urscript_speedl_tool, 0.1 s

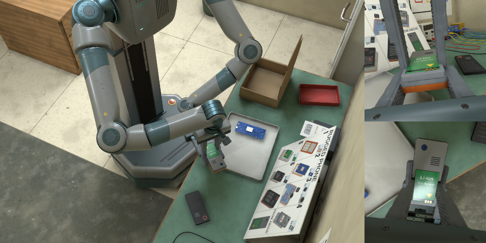R 54 1327 767, -2 100 5, -92 0 -38, 43. L 67 1356 738, 38 6 -92, -92 0 -38, 58. Camera 1428, -3 83 56, 100 4 0

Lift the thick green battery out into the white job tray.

speedl(in_tool([-0.002, -0.003, -0.043, 0.00, 0.00, 0.00]), a=5) # right
rq_move(190) # right
speedl(in_tool([0.000, 0.000, 0.000, 0.00, 0.00, 0.00]), a=5) # left
rq_move(161) # left
